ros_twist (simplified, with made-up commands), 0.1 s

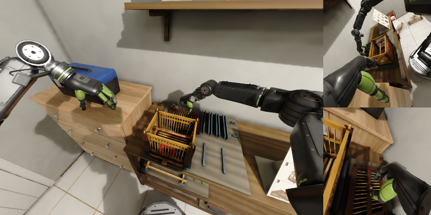R 595 -189 955, -5 -3 -100, 79 62 -5, 38, tips 15 20 124, 23 73 125, 6 73 125, -10 40 66, -22 39 60. L 453 226 1135, 0 0 -100, -1 100 0, 96, tips 15 12 123, 21 -106 124, 4 -106 125, -13 -107 122, -28 -104 102. Base. Camera 108 -6 1426, 74 -5 -67, -7 -100 0

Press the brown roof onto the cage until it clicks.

right_twist: {linear: {x: 0.084, y: -0.046, z: -0.147}, angular: {x: 0.08, y: -0.08, z: 0.91}}
right_gripper: {position: 0.038}
right_thumb: {thumb_x: 0.000, thumb_y: 0.000, thumb_z: 0.000}
right_index: {index_x: 0.000, index_y: 0.000, index_z: 0.000}
right_middle: {middle_x: 0.000, middle_y: 0.000, middle_z: 0.000}
right_ring: {ring_x: 0.000, ring_y: 0.000, ring_z: 0.000}
right_little: {little_x: 0.000, little_y: 0.000, little_z: 0.000}
left_twist: {linear: {x: -0.001, y: -0.003, z: 0.001}, angular: {x: 0.00, y: 0.00, z: 0.00}}
left_gripper: {position: 0.096}
left_thumb: {thumb_x: 0.000, thumb_y: 0.000, thumb_z: 0.000}
left_index: {index_x: 0.000, index_y: 0.000, index_z: 0.000}
left_middle: {middle_x: 0.000, middle_y: 0.000, middle_z: 0.000}
left_ring: {ring_x: 0.000, ring_y: 0.000, ring_z: 0.000}
left_little: {little_x: 0.000, little_y: 0.000, little_z: 0.000}
cmd_vel: {linear: {x: 0.000, y: 0.000}, angular: {z: 0.00}}
